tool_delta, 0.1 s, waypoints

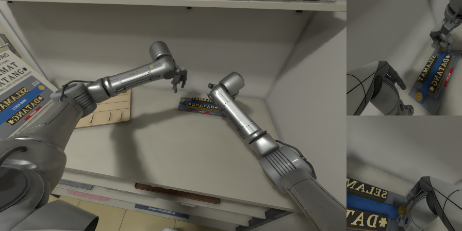R 280 536 610, 0 100 0, 52 0 85, 8, tips 16 33 133, 17 66 135, 7 48 68, -11 47 60. L 31 443 640, 0 100 0, -63 0 -77, 23, tips 14 -23 134, 17 -79 135, 7 -47 80, -11 -44 71. Base. Head 18 45. Camera 1371, 0 71 70, 100 0 0

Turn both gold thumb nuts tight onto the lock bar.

R500500500500500514492t505541480i509459477m500500500r500499500 L500500500500500500501t500500499i500500501m500500500r500500499 B500500500 E502500
